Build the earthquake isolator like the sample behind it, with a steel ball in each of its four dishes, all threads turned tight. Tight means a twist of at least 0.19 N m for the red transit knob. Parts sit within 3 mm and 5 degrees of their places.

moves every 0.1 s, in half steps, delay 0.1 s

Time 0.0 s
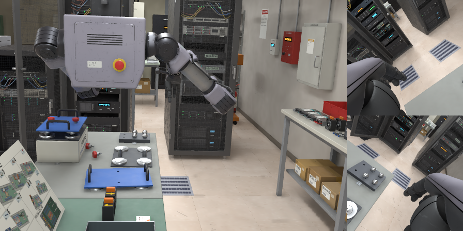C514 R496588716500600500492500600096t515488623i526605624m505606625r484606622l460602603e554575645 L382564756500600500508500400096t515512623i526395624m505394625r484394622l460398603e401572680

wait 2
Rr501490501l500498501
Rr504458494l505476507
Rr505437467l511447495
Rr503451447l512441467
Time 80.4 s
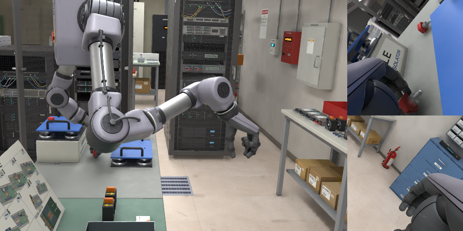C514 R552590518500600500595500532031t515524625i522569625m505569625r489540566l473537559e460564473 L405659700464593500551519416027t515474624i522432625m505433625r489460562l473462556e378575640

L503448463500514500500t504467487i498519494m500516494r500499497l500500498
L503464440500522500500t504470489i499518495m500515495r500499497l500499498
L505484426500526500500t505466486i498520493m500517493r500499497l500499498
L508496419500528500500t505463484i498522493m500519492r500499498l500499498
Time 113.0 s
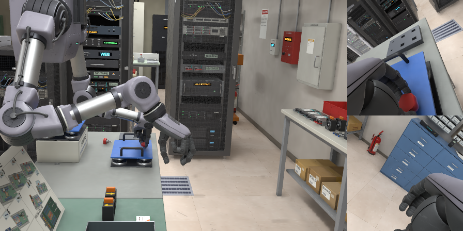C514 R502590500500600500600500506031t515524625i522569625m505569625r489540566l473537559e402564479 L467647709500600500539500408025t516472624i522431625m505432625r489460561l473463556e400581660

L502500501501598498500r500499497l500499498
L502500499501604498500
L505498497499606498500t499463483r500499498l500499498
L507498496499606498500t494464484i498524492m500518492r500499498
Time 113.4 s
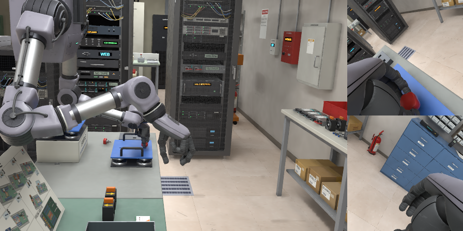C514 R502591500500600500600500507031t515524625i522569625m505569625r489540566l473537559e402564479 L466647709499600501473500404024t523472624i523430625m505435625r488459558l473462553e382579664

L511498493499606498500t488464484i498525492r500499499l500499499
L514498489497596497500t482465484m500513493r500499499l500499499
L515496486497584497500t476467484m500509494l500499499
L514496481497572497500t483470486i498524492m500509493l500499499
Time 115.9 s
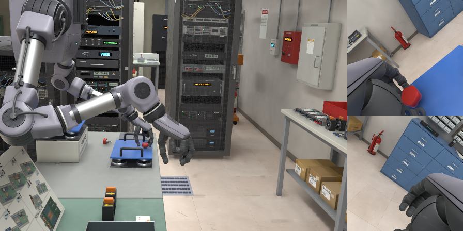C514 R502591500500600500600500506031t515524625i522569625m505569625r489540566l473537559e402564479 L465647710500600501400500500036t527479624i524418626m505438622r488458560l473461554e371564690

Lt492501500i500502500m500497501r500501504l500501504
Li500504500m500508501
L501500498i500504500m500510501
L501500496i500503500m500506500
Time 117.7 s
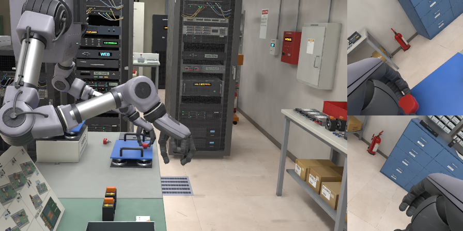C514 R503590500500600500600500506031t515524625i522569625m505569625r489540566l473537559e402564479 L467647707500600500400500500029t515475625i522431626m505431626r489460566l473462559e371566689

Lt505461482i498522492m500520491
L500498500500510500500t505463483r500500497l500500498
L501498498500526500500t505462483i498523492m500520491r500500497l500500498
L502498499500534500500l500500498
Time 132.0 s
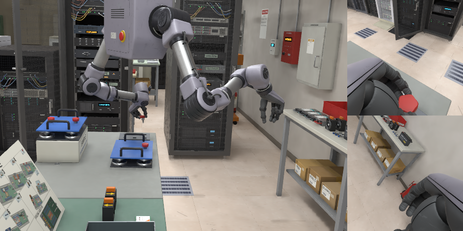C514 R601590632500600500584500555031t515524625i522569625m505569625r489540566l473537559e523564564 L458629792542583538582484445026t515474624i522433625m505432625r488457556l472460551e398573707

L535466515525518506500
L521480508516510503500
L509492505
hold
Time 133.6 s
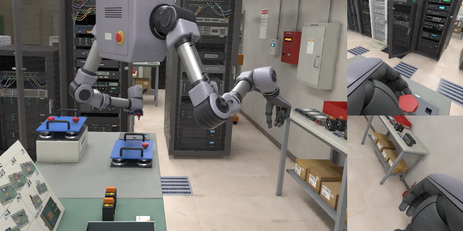C514 R602590611500600500577500563031t515524625i522569625m505569625r489540566l473537559e531564539 L452621761540576552580500440026t515474624i522433625m505432625r488457556l472460551e397575668

Lt507460482 B461445529
B463447527
B465450526
B468454524
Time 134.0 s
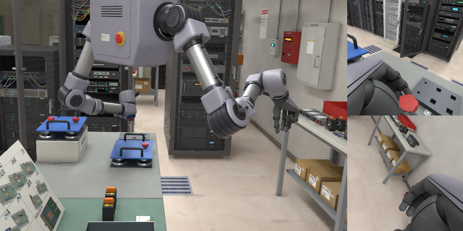C514 R605591594500600500572500570031t515524625i522569625m505569625r489540566l473537559e540564516 L442621731535576555584500446026t516474624i522433625m505432625r488457556l472460551e395575633

B471459521
B476467517
B481474514
B488483509
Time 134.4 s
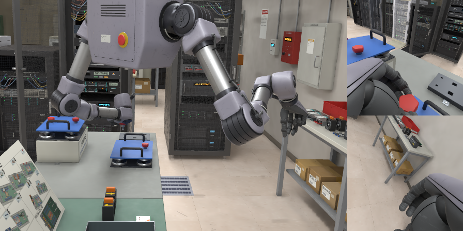C514 R607590583500600500567500574031t515524625i522569625m505569625r489540566l473537559e548564500 L437621709532576557588500452026t516474624i522433625m505432625r488457556l472460551e396575607

B494491504
hold
hold
hold
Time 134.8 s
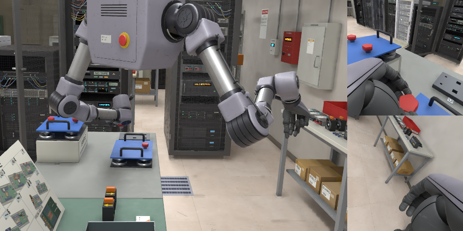C514 R608590581500600500567500575031t515524625i522569625m505569625r489540566l473537559e551564495 L436621705531576557588500453026t516474624i522433625m505432625r488457556l472460551e397575600

hold
hold
hold
L500520500
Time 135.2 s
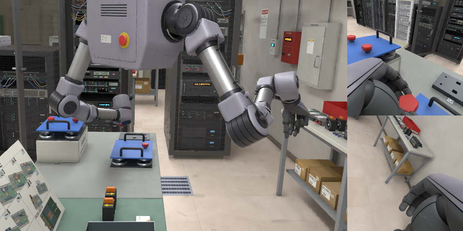C514 R608590581500600500567500575031t515524625i522569625m505569625r489540566l473537559e551564495 L436621705531576557588500453026t516474624i522433625m505432625r488457556l472460551e397575600

L499542498
L499564498t504460482
L499576498
L501564498
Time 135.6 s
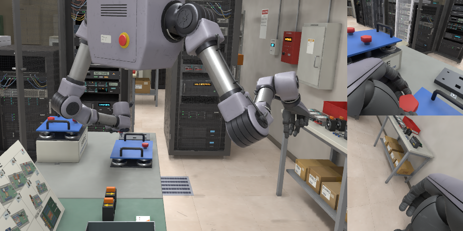C514 R608590581500600500567500575031t515524625i522569625m505569625r489540566l473537559e551564495 L436631705531576558588500453026t516474624i522433625m505432625r488457556l472460551e399576600

L501542498
L498522499
L500508500
L500502500
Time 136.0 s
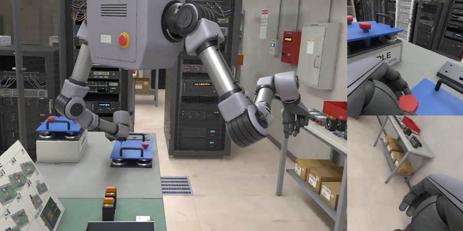C514 R608590581500600500567500575031t515524625i522569625m505569625r489540566l473537559e551564495 L436640705531576558588500453026t515474624i522433625m505432625r488457556l472460551e402577601

hold
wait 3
L499500502
hold
hold
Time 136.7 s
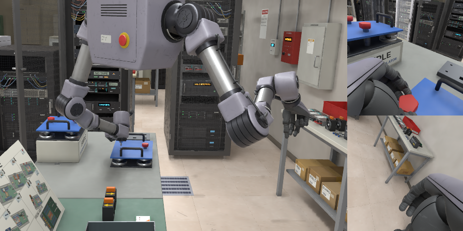C514 R608590581500600500567500575031t515524625i522569625m505569625r489540566l473537559e551564495 L436640705531576557588500453026t515474624i522433625m505432625r488457556l472460551e402577601

hold
L499504502499500504500
L501510504496500507500
L501514502
L500516500
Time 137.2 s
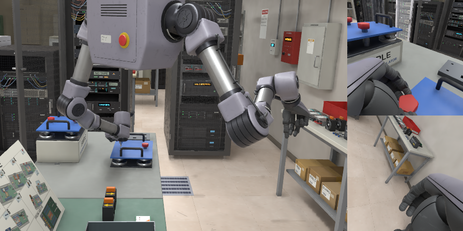C514 R608590581500600500567500575031t515524625i522569625m505569625r489540566l473537559e551564495 L436641705529578556588502453026t515474624i522433625m505432625r488457556l472460551e404578602

L498516499
L500514500
L501512502
L501508504
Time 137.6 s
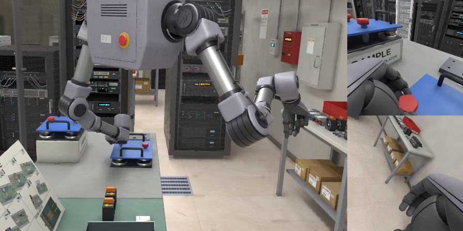C514 R608590581500600500567500575031t515524625i522569625m505569625r489540566l473537559e551564495 L436645705529578556588502453026t515474624i522433625m505432625r488457556l472460551e405578603

L498504501
L494502498
L497502495
L499502496
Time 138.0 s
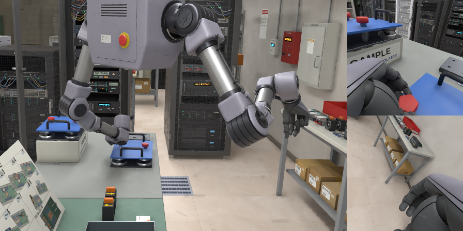C514 R608590581500600500567500575031t515524625i522569625m505569625r489540566l473537559e551564495 L436645705529578556588501453026t515474624i522433625m505432625r488457556l472460551e405578603

L503502497
L504500501
L505500504
L503500505
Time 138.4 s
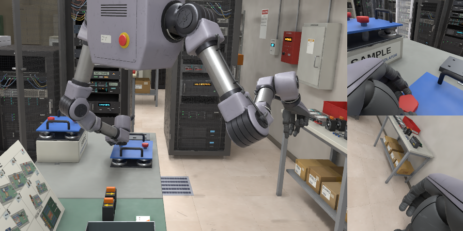C514 R608590581500600500567500575031t515524625i522569625m505569625r489540566l473537559e551564495 L436646705529578556588502453026t515474624i522433625m505432625r488457556l472460551e406578603

L499502502
L498504499
L498504499
L500504500
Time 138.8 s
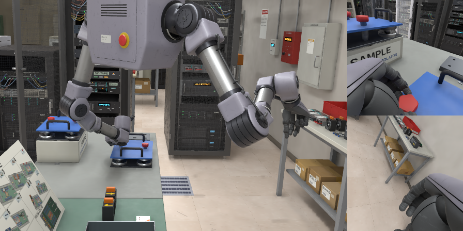C514 R608591581500600500567500575031t515524625i522569625m505569625r489540566l473537559e551564495 L436646705529578556588502453026t515474624i522432626m505432625r488457556l472460551e406579603

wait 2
Lt502479494i499512497m500511497
Lt500501500i500501500m500501500
Li500499500m500499500
hold
Lt500499500i500499500m500499500
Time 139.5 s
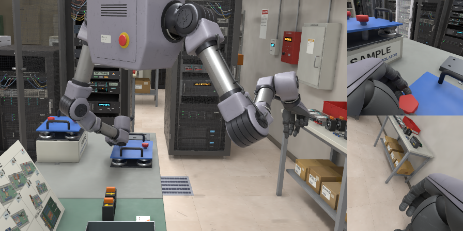C514 R608591581500600500567500575031t515524625i522569625m505569625r489540566l473537559e551564495 L436646705529578556588502453030t515476624i522431626m505430625r488457556l472460551e406578603

Lt500501500
Lt500504500i500496500m500496500
Lt500508499i501492499m500491499r500502504l500501504
Lt500506500i501495499m500492500r500503507
Lt500502500m500497500r500503507l500501505
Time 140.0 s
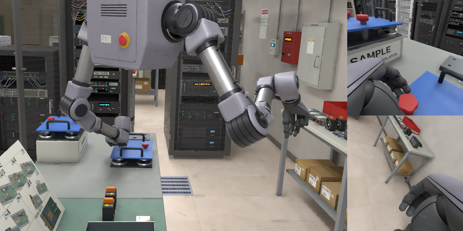C514 R608590581500600500567500575031t515524625i522569625m505569625r489540566l473537559e551564495 L436647705529578556588502453043t515482624i523425625m505423625r488458559l473461553e406579603

L499500502498496501500i500501500m500502500r500501505l500501504
L501498502491490503500m500503500r500500503l500501504
L503496503481482507500
L505496504474474511500r500500501
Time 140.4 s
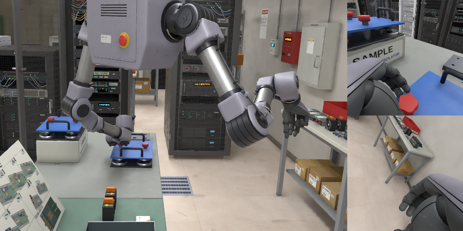C514 R608590581500600500567500575031t515524625i522569625m505569625r489540566l473537559e551564495 L436647705524581554590501457043t515482624i523425625m505424625r489460565l473462558e407579604

L505496504467468513500
L507498506461466511500
L504498507458464508500
L504496507457464506500
